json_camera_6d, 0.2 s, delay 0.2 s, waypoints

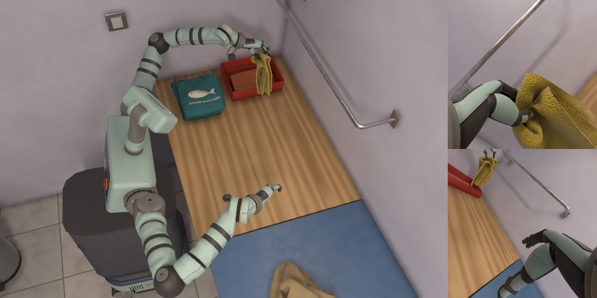R 151 171 1373, 26 35 90, 70 -71 8, 81, tips 12 -10 103, 18 89 104, 3 89 106. L 160 -393 1688, 41 49 77, -90 35 27, 9, tips 15 -31 104, 18 -52 105, 3 -53 105. Base. Camera 2265, 0 -57 -82
{"right": {"position": [0.151, 0.171, 1.373], "rotation": [-0.668, -0.609, 0.429, 0.698, -0.712, 0.077], "gripper": 0.081, "thumb": [0.012, -0.010, 0.103], "index": [0.018, 0.089, 0.104], "middle": [0.003, 0.089, 0.106]}, "left": {"position": [0.160, -0.393, 1.688], "rotation": [0.136, 0.800, -0.584, -0.900, 0.347, 0.266], "gripper": 0.009, "thumb": [0.015, -0.031, 0.104], "index": [0.018, -0.052, 0.105], "middle": [0.003, -0.053, 0.105]}, "base": [0.000, 0.000, 0.000]}

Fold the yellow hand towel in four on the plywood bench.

{"right": {"position": [0.151, 0.171, 1.373], "rotation": [-0.668, -0.609, 0.428, 0.698, -0.712, 0.076], "gripper": 0.080, "thumb": [0.013, -0.010, 0.104], "index": [0.018, 0.088, 0.104], "middle": [0.003, 0.089, 0.105]}, "left": {"position": [0.149, -0.338, 1.646], "rotation": [0.137, 0.813, -0.567, -0.914, 0.324, 0.244], "gripper": 0.001, "thumb": [0.016, -0.053, 0.094], "index": [0.017, -0.039, 0.100], "middle": [0.004, -0.045, 0.102]}, "base": [0.000, 0.000, 0.000]}
